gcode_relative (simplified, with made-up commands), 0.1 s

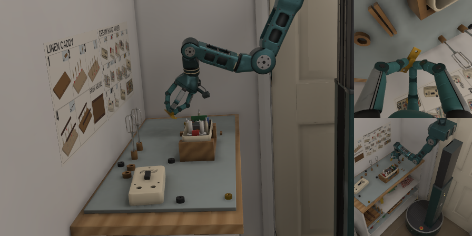R 565 38 122, 59 12 -80, 64 53 55, 8, tips 0 -20 153, 7 4 149, -7 4 149. Base. Camera 333 1718 527, 12 -96 -25, -99 -10 -8

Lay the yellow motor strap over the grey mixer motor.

G91 G1 X-2.5 Y4.6 Z6.5 A3.5 B-1.5 C-5.4 S0.0
